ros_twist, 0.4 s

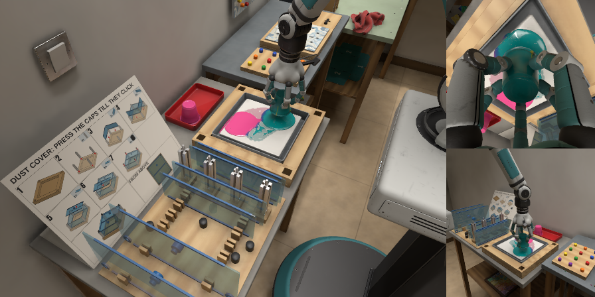R 477 -192 117, 0 0 -100, 8 100 0, 47, tips 0 -33 146, 31 -10 147, 18 25 146, -17 25 146, -29 -9 146. Base. Camera 239 626 777, 33 -59 -73, -87 -49 0

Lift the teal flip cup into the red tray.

twist: {linear: {x: 0.013, y: 0.001, z: -0.002}, angular: {x: 0.00, y: 0.00, z: 0.00}}
gripper: {position: 0.032}
thumb: {thumb_x: 0.000, thumb_y: 0.000, thumb_z: 0.000}
index: {index_x: 0.000, index_y: 0.000, index_z: 0.000}
middle: {middle_x: 0.000, middle_y: 0.000, middle_z: 0.000}
ring: {ring_x: 0.000, ring_y: 0.000, ring_z: 0.000}
little: {little_x: 0.000, little_y: 0.000, little_z: 0.000}
cmd_vel: {linear: {x: 0.000, y: 0.000}, angular: {z: 0.000}}
